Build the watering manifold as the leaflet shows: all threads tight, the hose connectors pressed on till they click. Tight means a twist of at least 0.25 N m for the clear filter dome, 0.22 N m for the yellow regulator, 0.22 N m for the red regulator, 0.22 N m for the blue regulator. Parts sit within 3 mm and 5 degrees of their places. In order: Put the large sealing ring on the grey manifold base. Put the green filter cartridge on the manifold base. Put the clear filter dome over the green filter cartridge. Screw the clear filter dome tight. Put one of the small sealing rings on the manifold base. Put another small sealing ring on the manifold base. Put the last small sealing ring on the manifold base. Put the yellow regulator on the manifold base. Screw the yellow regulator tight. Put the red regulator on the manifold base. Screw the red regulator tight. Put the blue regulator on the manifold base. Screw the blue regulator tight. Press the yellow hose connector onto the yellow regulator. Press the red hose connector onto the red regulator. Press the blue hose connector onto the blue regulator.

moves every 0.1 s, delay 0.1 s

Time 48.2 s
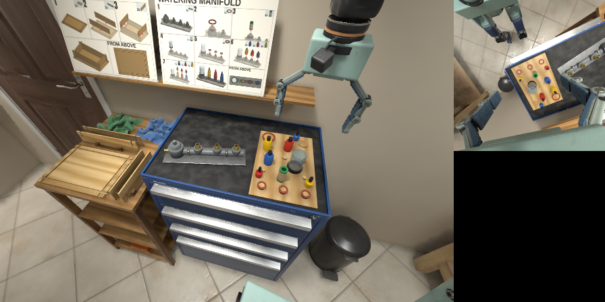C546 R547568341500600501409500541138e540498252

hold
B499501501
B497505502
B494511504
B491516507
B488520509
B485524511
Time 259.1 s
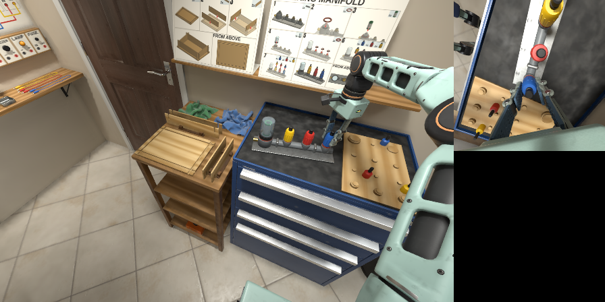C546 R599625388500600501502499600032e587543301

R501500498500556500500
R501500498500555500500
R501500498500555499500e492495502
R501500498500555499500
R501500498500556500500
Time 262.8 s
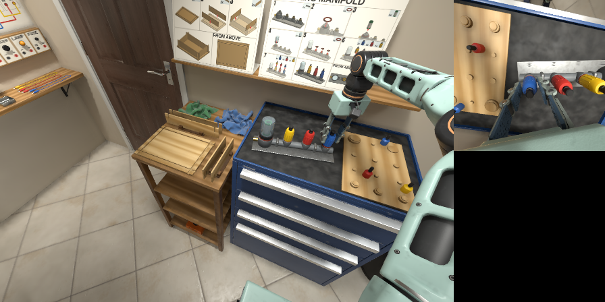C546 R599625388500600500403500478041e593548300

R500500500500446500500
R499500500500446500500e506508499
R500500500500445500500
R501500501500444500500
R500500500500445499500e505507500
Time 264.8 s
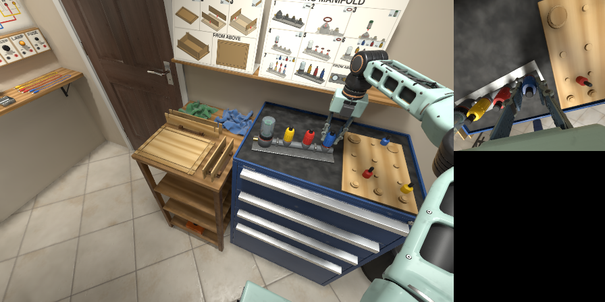C546 R599625388500600500585500448032e598557300

R501500500500551500500
R501500500501555500500e498494499
R501500499501556500500
R501500499500555500500
R501500499500555500500e497494500
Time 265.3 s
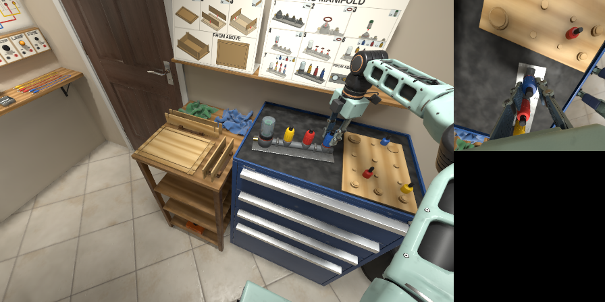C546 R599625388500600500501500400032e596553300

R501500499500555500500
R501500499500556500500
R501500499500555499500e495493499
R501500499500555499500
R501500499500555500500
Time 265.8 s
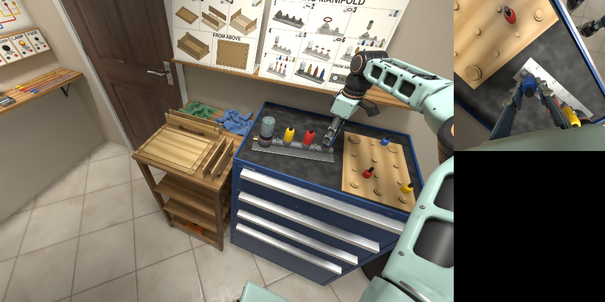C546 R599625388500600500414500449032e594550300

R501500499500555500500e495493500
R501500499500555499500
R501500498500554499500
R501500498500555500500e494493500
R501500498500555500500
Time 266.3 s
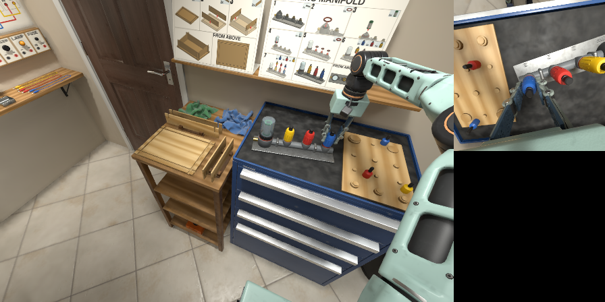C546 R599625388500600501413500549032e591546300

R500500498500555500500
R500500498500555500500e494494503
R500500498500554500500
R501500498500555500500
R501500498500555500500
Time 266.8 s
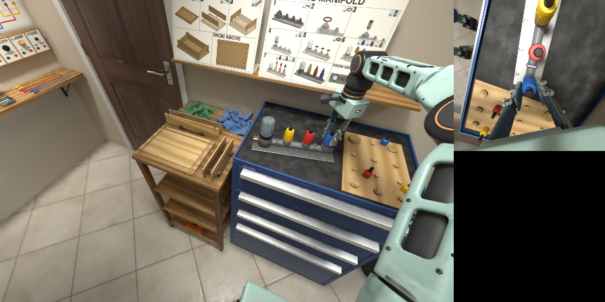C546 R599625388500600501509499600032e586542301

R501500498500555500500e493495502
R501500498500555500500
R501500498500556500500
R501500498500556500500e491494503
R501500498499555499500
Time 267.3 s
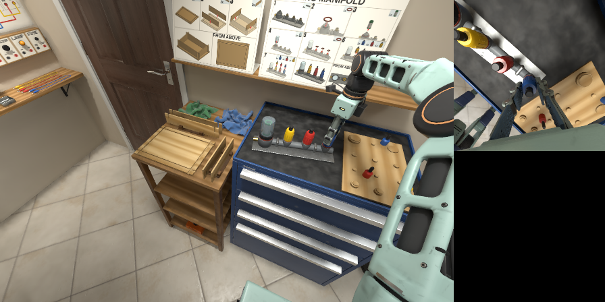C546 R599625388500600501586499552032e582539302

R501500498499555500500
R501500498499541500500e495498502
R501500498499518499500
R501500498499504500500
hold
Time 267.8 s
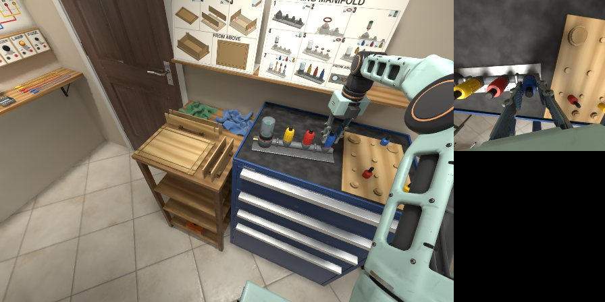C546 R599625388500600501600500496032e579538303

R500500500500500500500
hold
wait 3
R500500500500500500514
R500500500500500500509
hold
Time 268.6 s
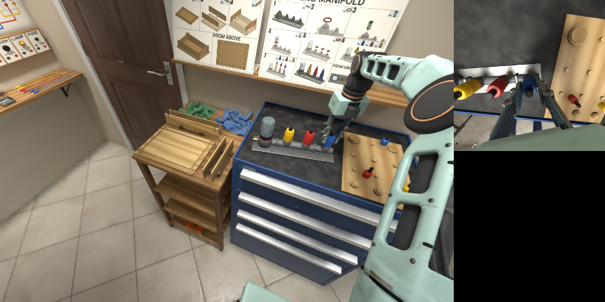C546 R599625388500600501600500496038e579538304

hold
R500500499500489500500
R501500499499467500500
R501500499499451500500
R500500500500446500500e510504496
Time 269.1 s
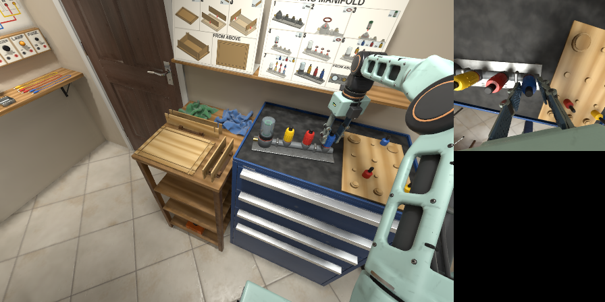C546 R599625388500600500596500528041e580539303

R500500500500444500500
R500500500500445500500
R500500500500446500500e510505497
R500500500500445500500
R500500500500446500500
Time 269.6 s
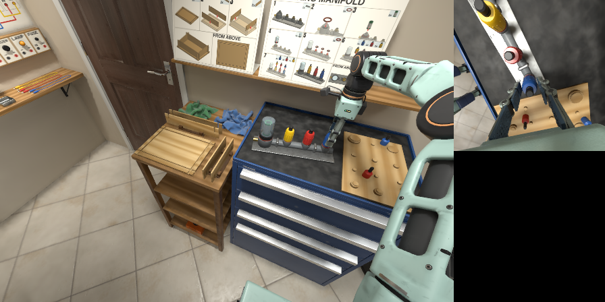C546 R599625388501600501513499599041e586542302

R499500500499445500500
R500500500499445500500e510509499
R500500500500444500500
R501500500500446501500
R499500500500445500500
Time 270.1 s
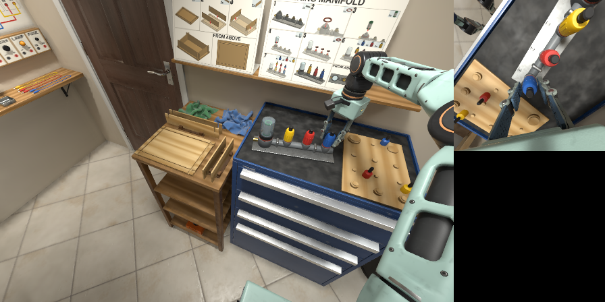C546 R599625388500600501421500561041e590545301

R499500500499445500500e507508499
R500500500499445500500
R501500501500446500500
R500500501500446500500e506508499
R500500500500444500500
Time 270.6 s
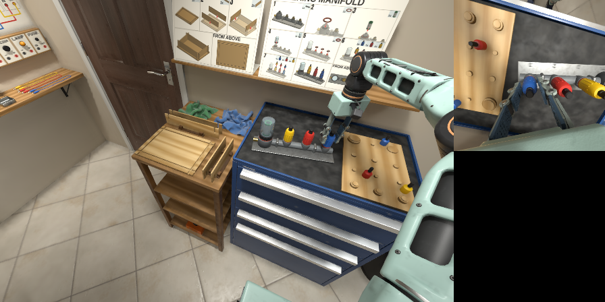C546 R599625388500600500404500472041e594549300

R500500500500445500500
R499500500500445500500e506508500
R500500500500445499500
R501500500500445499500
R500500500499445500500
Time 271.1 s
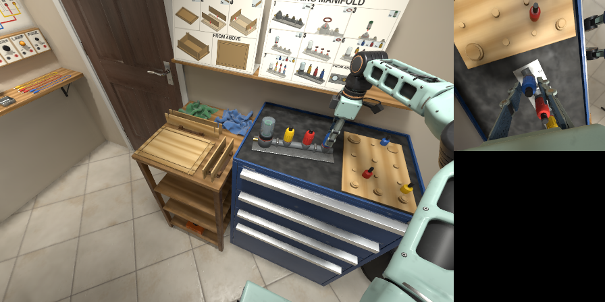C546 R599625388501600501487501401041e596553299

R499500500499446500500e504509501
R500500501500446500500
R501500500500446500500
R500500500500444500500e504507500
R499500500500455500500
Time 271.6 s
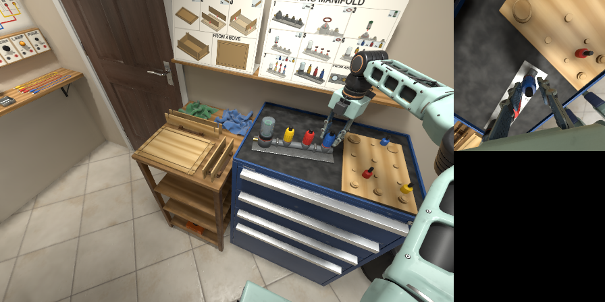C546 R599625388500600500579500439041e599557300

R500500500500478500500
hold
hold
R500501500500500500483
R500500500
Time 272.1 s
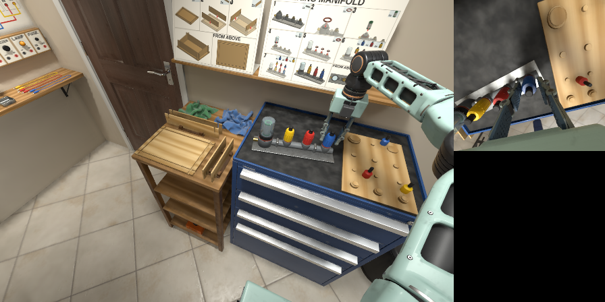C546 R599625388500600500590500456041e599557300

hold
hold
hold
hold
R501500500500511500500
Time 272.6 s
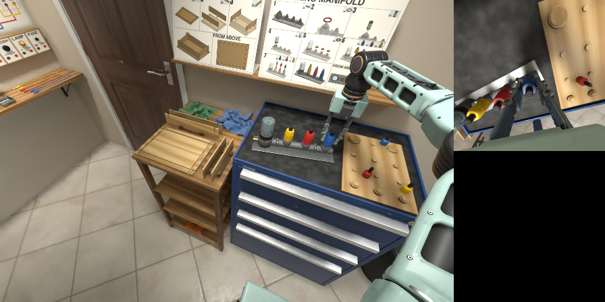C546 R599625388500600500590500456032e599557300

R501500500500533500490
R501500500500549500500e498496500
R501500500500554500500
R501500500500555500500
R501500499500555500500e497494499
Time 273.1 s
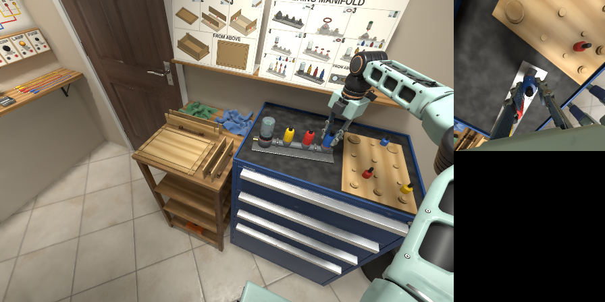C546 R599625388500600500526500403032e597554300

R501500499500555500500
R501500499500556500500
R501500499501555500500e498494499
R501500499500554500500
R501500499500555500500
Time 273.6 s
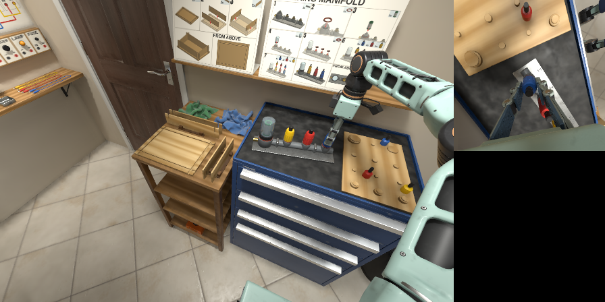C546 R599625388500600500430500428032e595551300

R501500499500556499500
R501500499500555499500e495493499
R501500499500555499500
R501500498500555499500
R501500498500555499500
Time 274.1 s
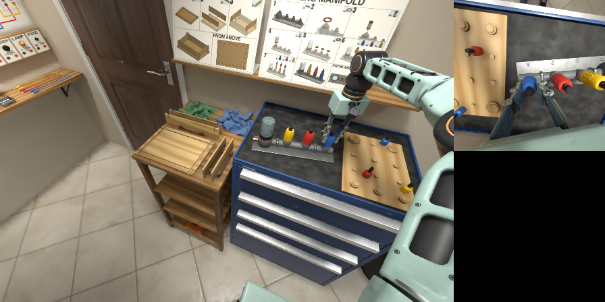C546 R599625388500600501403500525032e592547300

R500500498500555499500e494493500
R500500498500554500500
R501500498500555500500
R501500498500555500500
R500500498500555500500e493494501
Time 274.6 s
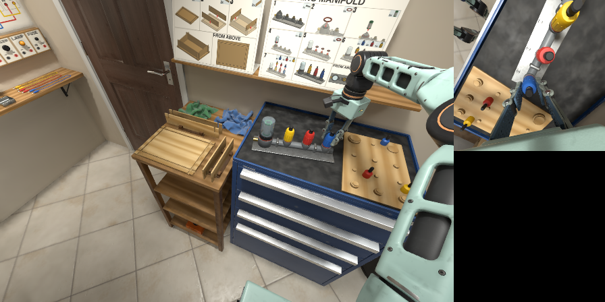C546 R599625388500600501473499596032e587543301

R500500498500555500500
R501500498500555500500
R501500498500556500500e493494502
R501500498500555500500
R501500498500555500500
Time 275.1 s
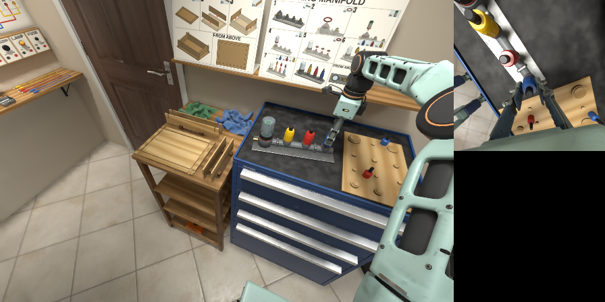C546 R599625388500600501570499571032e583540302

R501500498500555500500
R501500498499556500500e492497502
R501500498499545500500
R501500498499522500500
hold
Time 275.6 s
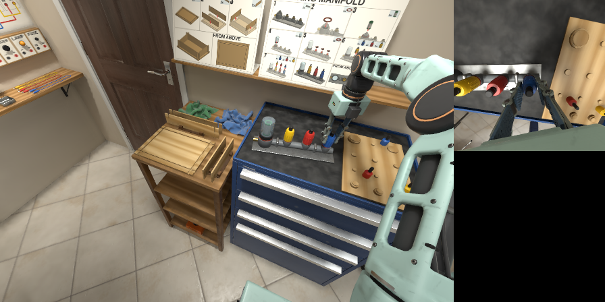C546 R599625388500600501600500497032e579538303

hold
R500500500500500500500
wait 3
R501500500500499500514
R501500500500500500509
R500500500500500500500
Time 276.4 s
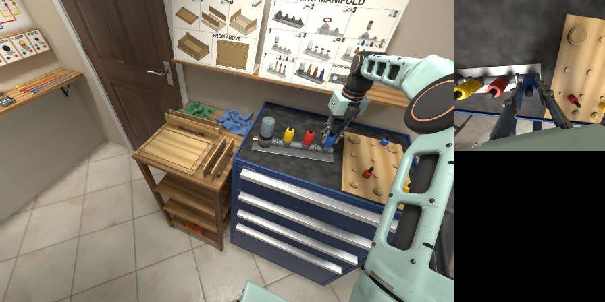C546 R599625388500600501600500496036e579538303

hold
R499500500500499500500
R500500499499483500500
R501500499499461500500
R501500499500449500500
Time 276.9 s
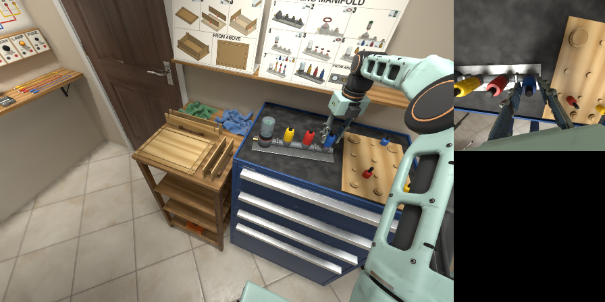C546 R599625388500600500599500515041e580539303

R500500500500445500500e511504496
R500500500500445500500
R500500500500445500500
R500500500500445500500
R500500500499445500500e509508497
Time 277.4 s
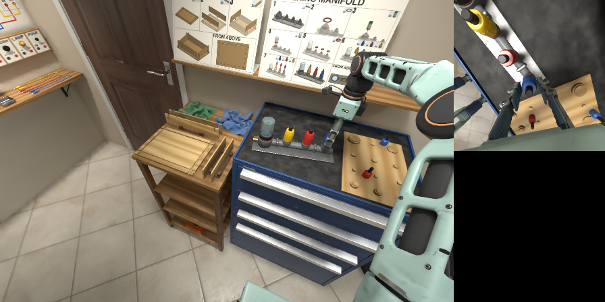C546 R599625388501600501538499593041e585541302

R500500500499445500500
R500500500500445500500
R500500500500445500500e509507498
R499500500499445500500
R500501501499445500500
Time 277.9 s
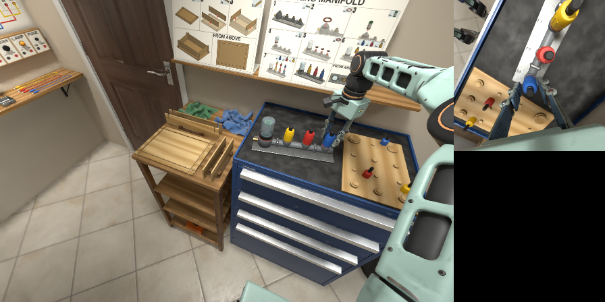C546 R599625388501600500431500572041e589545301

R500500500500445500500
R500500500500446501500e509508498
R500500500500445500500
R500500501500445500500
R499500500499445500500e506509500
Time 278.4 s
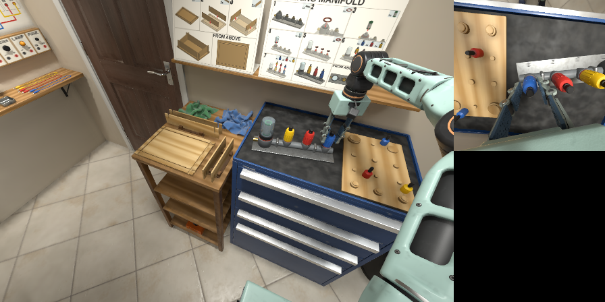C546 R599625388500600501401501486041e593548300

R500500500500445500500
R501500500500445500500
R500499500500445499500e505508500
R499500501500445499500
R500501500499445500500
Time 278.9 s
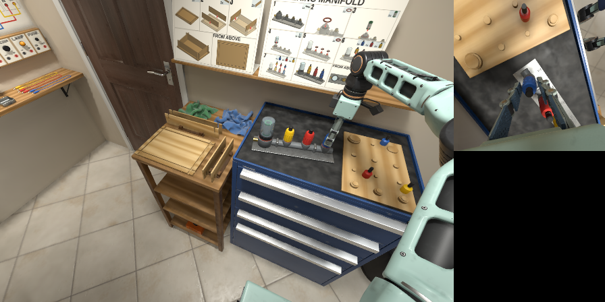C546 R599625388501600501472501404041e596552300

R500500500500445500500
R500500500500445500500e506507499
R501500500500444500500
R500500500500445500500
R500500500500446499500e504507499
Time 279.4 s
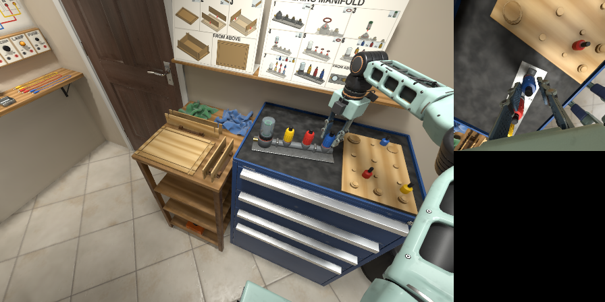C546 R599625388500600501562500421041e598556299

R500500500500462499500
R500500500499483500500
hold
R500500500500501500485
hold
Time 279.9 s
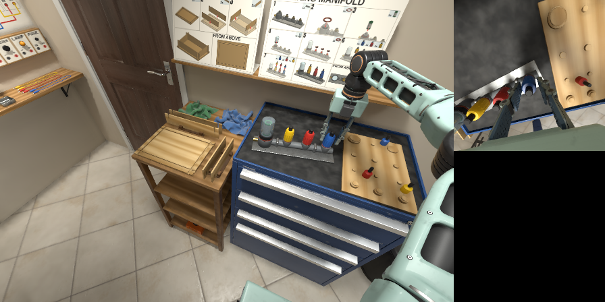C546 R599625388500600500590500456041e599557300

R500500500
R501500500500500500500
hold
R501500500500515500493
R501500500500536500504
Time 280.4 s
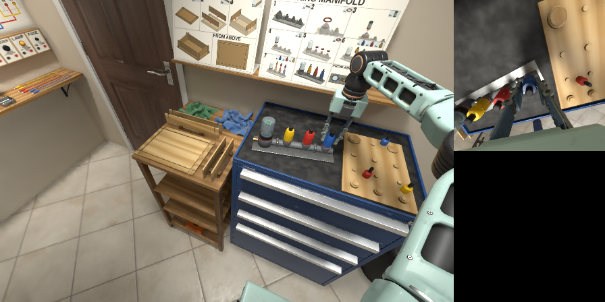C546 R599625388500600500588500453032e599557300

R501500500500547500500e497495500
R501500500500550500500
R501500500501550500500
R501500499501549500500e500495498
R501500499501550500500
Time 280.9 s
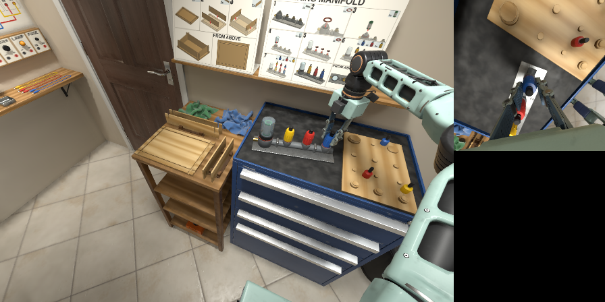C546 R599625388500600500520500402032e597554300

R501500499500550500500
R501500499500550500500
R501500499500550500500e497494499
R501500499500550499500
R501500499500550499500
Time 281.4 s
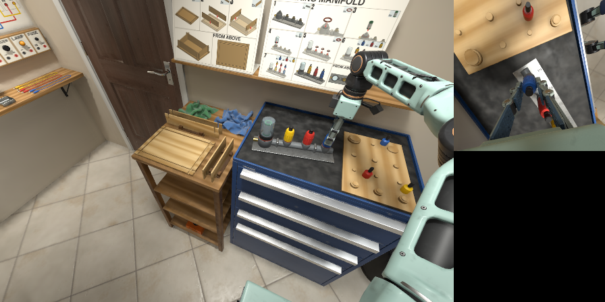C546 R599625388500600500433500426032e595551300

R501500499500544500500e497495499
R501500499500535500500
R501500499500531499500
R501500499500531499500
R500500499500523500500
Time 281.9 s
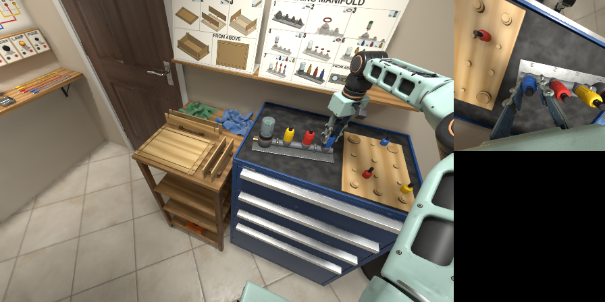C546 R599625388501600500401501488033e592548300

R500500500500511500500
hold
hold
R501500501500501500514
R501500501500501500509
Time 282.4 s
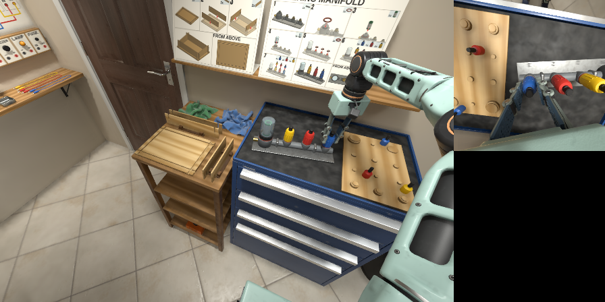C546 R599625388500600500400500502032e592547300

hold
hold
hold
hold
hold
R500500500500481500500e504504499
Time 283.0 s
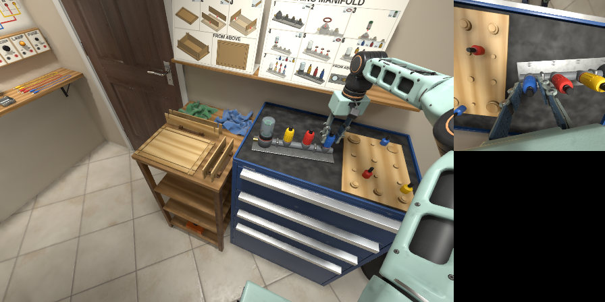C546 R599625388500600500400500503042e592548300

R500500500500463500500
R500500500500457500500
R500500500500457500500
R500500500500456500500e506508499
R501500499499459500500
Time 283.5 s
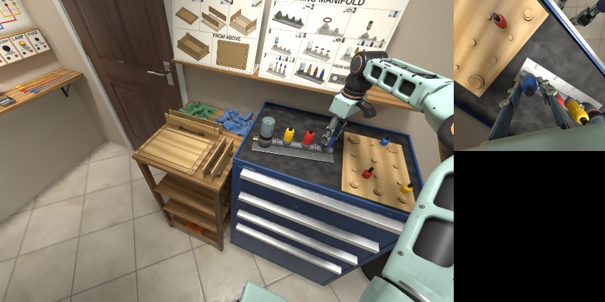C546 R599625388500600501426501432042e595551300

R503498498499472499500
R505497497499487498504
R512497493497492496500
R518498490496490494500
R522499488496488492497
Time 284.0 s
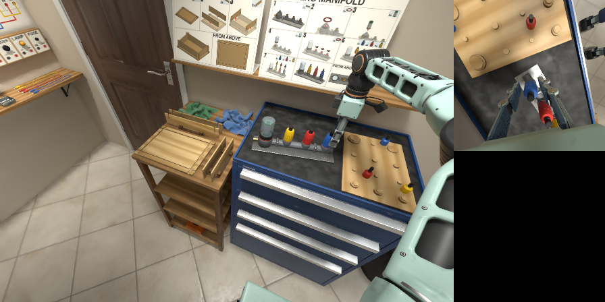C546 R604624385506600497453500412046e595550299

R524500486496486490500
R524500486496486490500e505493490
R524500486497486490500e507492488
R525500486498486490500e507489485
R524500485498486490500e506488484
